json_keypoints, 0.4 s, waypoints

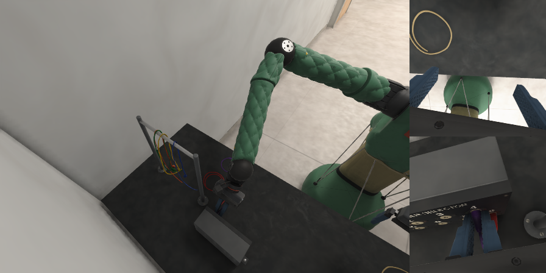R 972 -391 67, 63 13 -77, 19 -98 0, 13. L 640 41 183, 0 0 -100, 0 -100 0, 110. Base. Camera 1134 -226 849, -37 -50 -79, -76 65 -5
{"right": {"points": [896.3, -405.8, 158.9, 968.8, -374.6, 67.1, 975.0, -406.6, 66.9]}, "left": {"points": [640.8, 40.6, 302.9, 640.5, -24.2, 182.8, 640.5, 105.8, 183.1]}, "base": [0.0, 0.0, 0.000]}

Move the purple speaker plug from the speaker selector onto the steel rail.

{"right": {"points": [874.5, -410.8, 159.3, 948.1, -386.2, 67.2, 951.8, -405.9, 67.1]}, "left": {"points": [639.6, 40.0, 303.7, 639.4, -24.8, 183.6, 639.4, 105.2, 183.8]}, "base": [-0.1, 0.0, 0.000]}
